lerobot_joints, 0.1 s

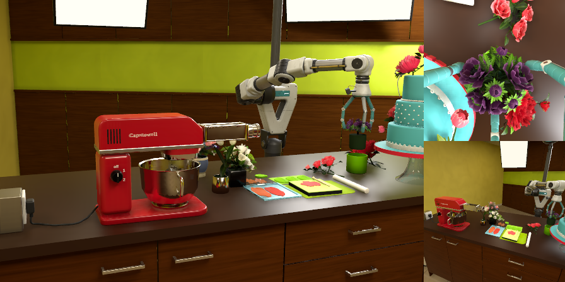R joints 114 -2 -114 37 -58 94 60, 663 74 206, 0 0 -100, -91 41 0, 113, tips 0 -61 199, 57 32 200, -53 32 200. Torso joints 348. Base. Camera 2316 -1282 495, -92 35 -17, 36 93 1
{"j1.pos": 114.3, "j2.pos": -1.7, "j3.pos": -113.7, "j4.pos": 37.2, "j5.pos": -57.9, "j6.pos": 93.9, "j7.pos": 59.8, "grip.pos": 64, "thumb_x.pos": 0.0, "thumb_y.pos": -60.9, "thumb_z.pos": 199.1, "index_x.pos": 56.9, "index_y.pos": 32.1, "index_z.pos": 199.7, "middle_x.pos": -52.9, "middle_y.pos": 31.8, "middle_z.pos": 199.7, "t1.pos": 348.2, "forward.pos": 0.0, "left.pos": 0.0, "turn_left.pos": 0.0}

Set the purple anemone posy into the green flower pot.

{"j1.pos": 113.2, "j2.pos": -2.3, "j3.pos": -114.0, "j4.pos": 36.1, "j5.pos": -58.0, "j6.pos": 93.9, "j7.pos": 59.4, "grip.pos": 56, "thumb_x.pos": 1.0, "thumb_y.pos": -50.9, "thumb_z.pos": 200.0, "index_x.pos": 41.9, "index_y.pos": 21.1, "index_z.pos": 199.7, "middle_x.pos": -42.0, "middle_y.pos": 25.9, "middle_z.pos": 199.7, "t1.pos": 348.2, "forward.pos": 0.0, "left.pos": 0.0, "turn_left.pos": 0.0}
